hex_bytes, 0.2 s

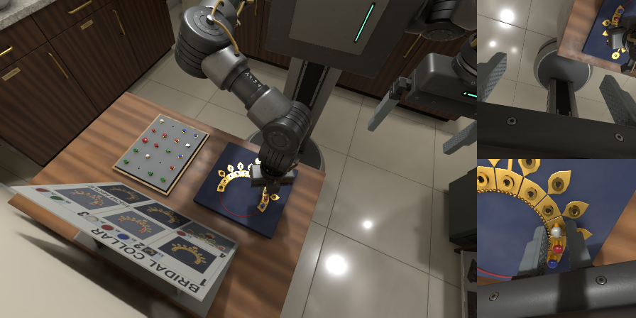R 102 638 280, 0 100 0, 100 0 7, 22. L 294 297 233, 0 100 0, -93 0 37, 110. Base. Camera 679, 2 85 52, 100 -3 0

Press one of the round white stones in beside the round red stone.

800800800800800800C15800800800800800800000800800800
